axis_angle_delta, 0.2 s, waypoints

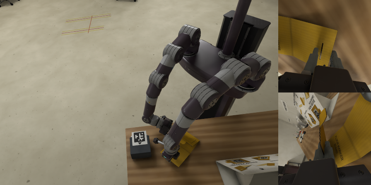R 367 74 68, -39 89 -23, 67 11 -73, 5. L 509 133 56, -7 -1 -100, 99 14 -7, 34. Base. Camera 826 379 1075, -36 -55 -75, -78 62 -9

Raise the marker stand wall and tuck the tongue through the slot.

right position: 0.2 0.1 0.0; rotation: 0.35 -0.92 -0.20 0.8; gripper: 0.0
left position: -1.7 -0.2 2.8; rotation: -0.07 0.99 -0.15 0.7; gripper: 3.3
base: 0.0 0.0 0.0
